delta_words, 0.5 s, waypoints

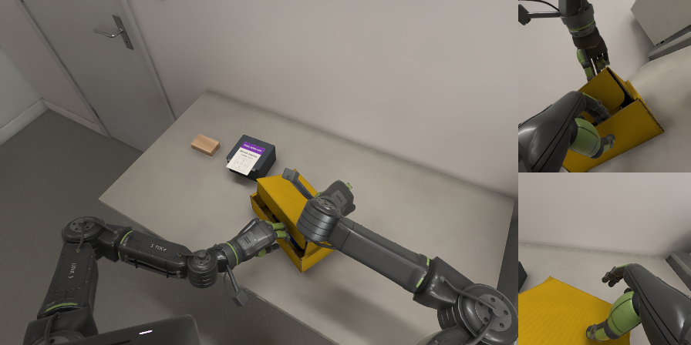R 95 724 441, -21 91 37, 81 -5 59, 79, tips 15 0 125, 24 94 126, 6 94 125, -10 40 66, -21 39 59. L -19 801 370, 46 82 34, -66 57 -48, 20, tips 15 -30 124, 24 -64 126, 6 -64 126, -10 -40 66, -22 -39 59. Base. Camera 874, -7 80 60, 100 9 0

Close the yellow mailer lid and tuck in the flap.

R left 12 down 28 near 9 tipaway 2 tipright 3 open 1t500499499i500500500m500500500l499500500 L left 16 up 37 near 12 tipnear 2 tipleft 3 open 1t499500500i500500500m501500499r500500500l500500499 B500500500
